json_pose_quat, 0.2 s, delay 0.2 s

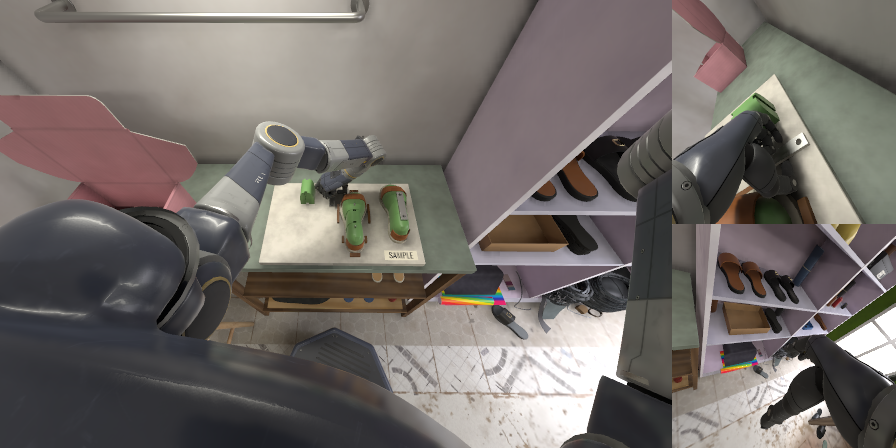R 283 -442 327, 9 4 -99, 92 -38 7, 96, tips 15 -12 123, 21 106 124, 4 106 125, -13 107 122, -28 104 102. L 578 250 16, 0 0 -100, 37 -93 0, 19, tips 17 -23 106, 17 -71 107, 6 -44 74, -10 -40 66, -21 -39 59. Base. Head 23 57. Camera 98 27 648, 49 21 -84, 40 -92 0
{"right": {"position": [0.283, -0.442, 0.327], "rotation": [0.008, 0.830, 0.555, 0.049], "gripper": 0.096, "thumb": [0.015, -0.012, 0.123], "index": [0.021, 0.106, 0.124], "middle": [0.004, 0.106, 0.125], "ring": [-0.013, 0.107, 0.122], "little": [-0.028, 0.104, 0.102]}, "left": {"position": [0.578, 0.250, 0.016], "rotation": [0.000, -0.982, -0.190, 0.000], "gripper": 0.019, "thumb": [0.017, -0.023, 0.106], "index": [0.017, -0.071, 0.107], "middle": [0.006, -0.044, 0.074], "ring": [-0.010, -0.040, 0.066], "little": [-0.021, -0.039, 0.059]}, "base": [0.000, 0.000, 0.000], "head": [0.407, 1.003]}

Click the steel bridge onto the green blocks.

{"left": {"gripper": 0.012, "thumb": [0.018, -0.028, 0.106], "index": [0.018, -0.066, 0.107], "middle": [0.006, -0.044, 0.075], "ring": [-0.010, -0.040, 0.065]}, "head": [0.406, 1.002]}
